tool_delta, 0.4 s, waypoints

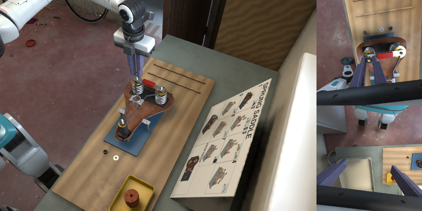R -385 481 163, 0 100 0, 61 0 79, 128. L -65 685 640, 0 100 0, 89 0 -45, 18. Base. Camera 870, 2 81 58, 100 -2 0

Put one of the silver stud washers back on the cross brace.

R500500500 L500500510500500500494 B500500500
